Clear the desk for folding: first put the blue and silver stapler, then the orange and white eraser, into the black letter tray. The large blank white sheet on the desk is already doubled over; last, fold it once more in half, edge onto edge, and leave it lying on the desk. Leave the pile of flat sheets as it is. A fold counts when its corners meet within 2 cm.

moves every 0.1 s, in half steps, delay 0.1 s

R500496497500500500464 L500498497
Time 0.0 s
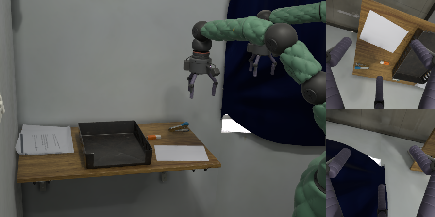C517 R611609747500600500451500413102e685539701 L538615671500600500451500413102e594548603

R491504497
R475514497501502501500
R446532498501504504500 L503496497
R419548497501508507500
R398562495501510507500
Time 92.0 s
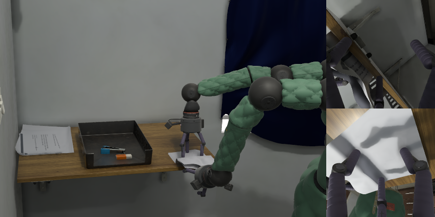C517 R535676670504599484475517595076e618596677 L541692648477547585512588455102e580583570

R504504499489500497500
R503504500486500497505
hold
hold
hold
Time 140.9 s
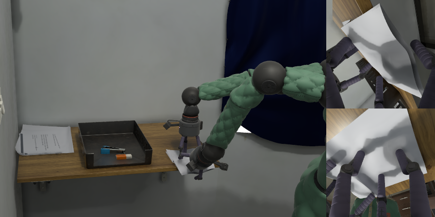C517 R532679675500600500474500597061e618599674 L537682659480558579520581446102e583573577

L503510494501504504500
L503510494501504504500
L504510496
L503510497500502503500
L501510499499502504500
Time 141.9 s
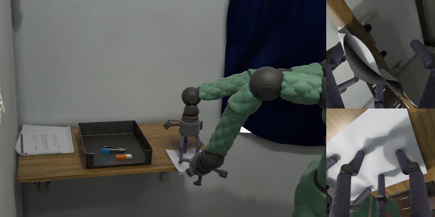C517 R532679675500600500474500597061e618599674 L537687657481556581514583446102e581577576

hold
L501502501499498501500
hold
hold
hold
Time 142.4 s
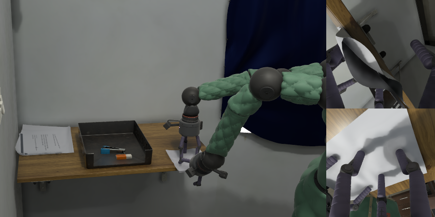C517 R532679675500600500474500597061e618599674 L537687657480555581514583446102e581578576

hold
R504498499
R506490497
R507486487
R508484477
R508488469500502500500
R510494467
R510498470
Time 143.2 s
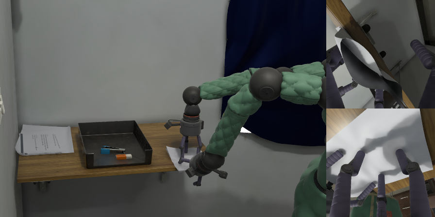C517 R533678672500600500475500597061e618597673 L537687657480555581514583446102e581578576

R510500473
R507504482
R504508490
R503510497
R503510500
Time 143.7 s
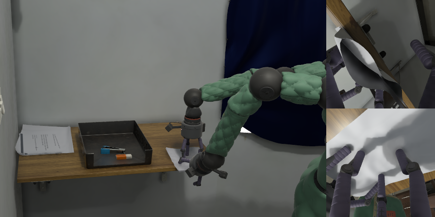C517 R534679668500600500475500597061e619597671 L537687657480555581514583446102e581578576

R503510500
R503512500
hold
hold
hold
hold
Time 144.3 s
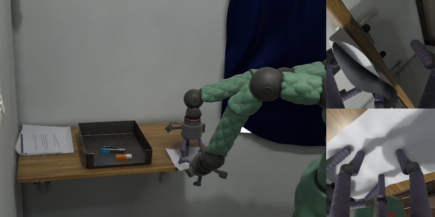C517 R534679668500600500475500597061e619597671 L537687657480556581514583446102e581578576

hold
L504488499
L506478491
L510472479500498500500
L512472462501498501500
L518480442504498501500
L520486425506500503500
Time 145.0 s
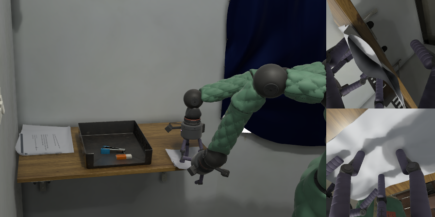C517 R534679668500600500475500597061e619597671 L538684653479555580514583446102e583575574

L525492415507500501500
L526496413509500503500
L523510419509500503500
L521530433509500503460
L515556453507500501460
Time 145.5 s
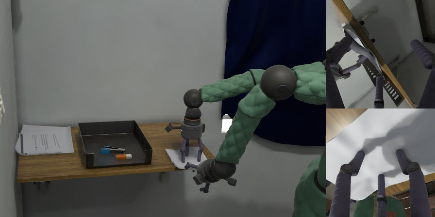C517 R534679668500600500475500597061e619597671 L543684635477550584513587451102e586574562

L510572473506500500460e473572485
L507572487504500501500
L504562493
L503540497501500501468
hold
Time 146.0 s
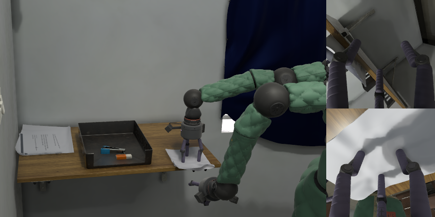C517 R534679668500600500475500597061e619597671 L544697631477547585512588454066e582585560

hold
hold
hold
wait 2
L496496518
L491494538
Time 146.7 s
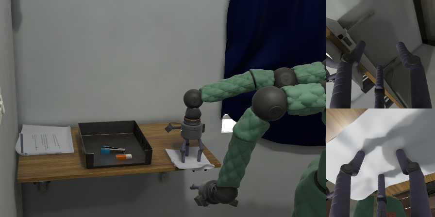C517 R534679668500600500475500597061e619597671 L544698631477547585512588454061e581588560

L486492560
L485492569
R506512497 L485488572
R507512496 L485486569
R507512493 L488478552
